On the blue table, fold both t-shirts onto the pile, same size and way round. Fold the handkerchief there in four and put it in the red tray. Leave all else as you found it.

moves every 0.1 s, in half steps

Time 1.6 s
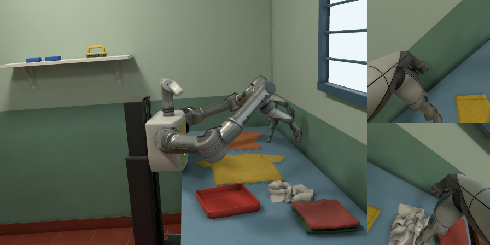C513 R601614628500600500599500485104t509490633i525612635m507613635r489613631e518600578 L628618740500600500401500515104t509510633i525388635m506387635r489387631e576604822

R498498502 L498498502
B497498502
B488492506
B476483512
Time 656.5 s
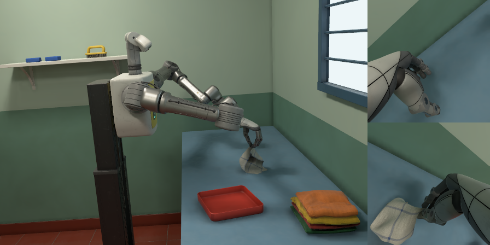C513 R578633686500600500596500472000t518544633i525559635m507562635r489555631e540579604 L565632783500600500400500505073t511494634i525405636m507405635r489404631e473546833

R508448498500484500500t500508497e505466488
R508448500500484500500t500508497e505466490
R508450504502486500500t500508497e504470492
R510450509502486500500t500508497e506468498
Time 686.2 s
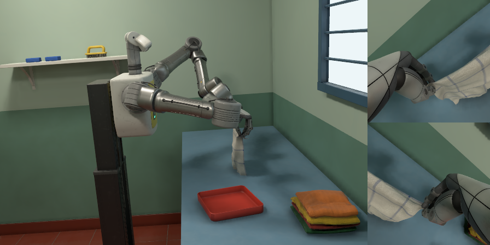C513 R563617673492600500600508504000t518544633i525559635m507562635r489555631e534571583 L563617732493600500400493503000t518456633i524440635m506439635r489443631e512513801

R528532498500500506500t500509497 L528532498500500506500t500494498e524542499
R530532498500500504500t500509497 L530530500500500504500t500494498e524544495
R530530498500500504500t500509497 L530530500500500504500t500494498e522542497
R530528498502500504500t500509497 L530528498500500504500t500494498e522538493
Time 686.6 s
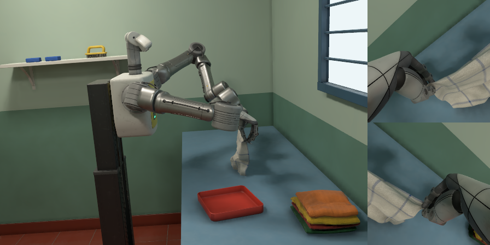C513 R570624673488599499599512504000t518544633i525559635m507562635r489555631e534574584 L570624732489599500401489503000t518456633i524440635m506439635r489443631e517522801

R530528498502500504500t500508497 L530528498500500504500t500494498
R530530498500500504500t500508497 L530528498500500504500t500494498
R530530500500500504500t500509497 L530528500502500504500t500494498
R530530500500500504500t500509497 L530528500502500504500t500494498
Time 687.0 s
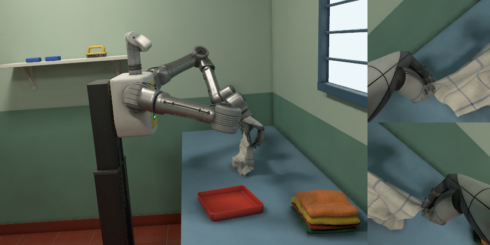C513 R577631673484599499599516504000t518544633i525559635m507562635r489555631e534577586 L576631732485599501401485504000t518456633i524440635m506439635r489443631e522526798

R530528498t500509497 L530528498t500494498
R530528498502500502500t500509497 L530528498500500502500t500494498
R530528498502500504500t500509497 L532528498500500504500t500494498
R530528498500500504500t500509497 L532528500t500494498
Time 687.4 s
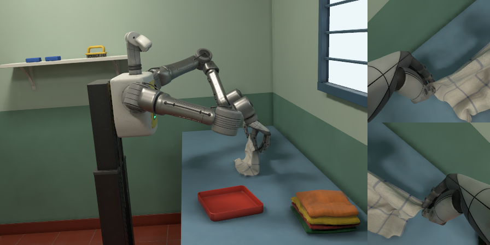C513 R583637673481598500598519504000t518544633i525559635m507562635r489555631e535580588 L583637732482598501402482504000t518456633i524440635m506439635r489443631e526530794

R532528498500500502500t500509497 L532526498500500502500t500494498
R532526500500500502500t500508497e507506520 L532524498500500502500t500494498e524512469
R532526498500502504500t500508497e507502522 L532524498500500504500t500494498e526516461
R532524498t500509497 L532524498t500494498e524518465
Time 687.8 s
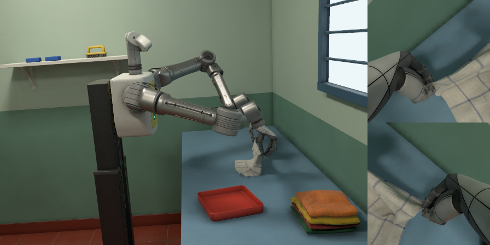C513 R591644673478597499597522503000t518544633i525559635m507562635r489555631e536581592 L591643732479598500402479504000t518456633i524440635m506439635r489443631e531533788

R532524498502500502500t500509497 L534524498502500502500t500494498e522522469
R534522498500500502500t500509497 L534522498502500502500t500494498m500503499e522526469
R534522498500500502500t500509497 L534522498500500502500t500494498e519538477
R534522498500500502500t500509497 L536522500500500502500t500494498e517540479
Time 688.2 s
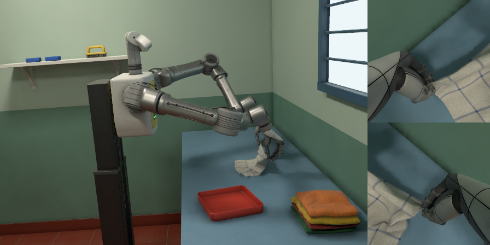C513 R598649673475597499597525503000t518544633i525559635m507562635r489555631e537582597 L598649732476597501403476504000t518456633i524440635m506439635r489443631e534538783

R536522498500500502500t500509497 L536522500500500502500t500494498
R536522500500500502500t500508497 L536518498500500502500t500494498
R536520498500500502500t500508497 L536518498502500502500t500494498
R536516498t500509497 L536516498502498502500t500494498
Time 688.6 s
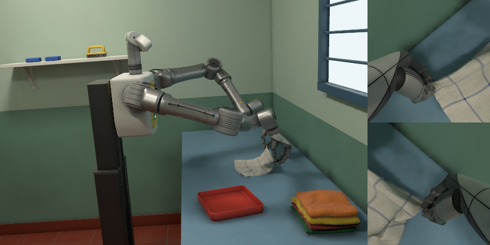C513 R606654673472596499596528503000t518544633i525559635m507562635r489555631e538584604 L607654732473596501404473504000t518456633i524440635m506439635r489443631e538544777

R538514498500500500500t500509497 L538514498t500494498
R542512499t500509497 L542512499500500500500t500494498
R540512498t500509497 L540512498t500494498
R534514498t500509497 L534514498500500498500t500494498
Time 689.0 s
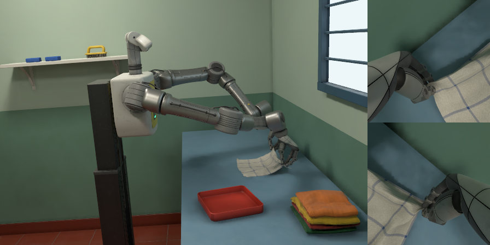C513 R616658673472596499596528504000t518544633i525559635m507562635r489555631e539584613 L616657732472596501404472503000t518456633i524440635m506439635r489443631e541550771

R526518498500500496500t500509497 L526518498500500496500t500494498
R516522499500500494500t500509497 L516524499500500494500t500494498e507536476
R506526498500500494500t500508497 L508524500500500494500t500494498e505526478
R502522498t500508497 L502522498500500494500t500494498e503524484
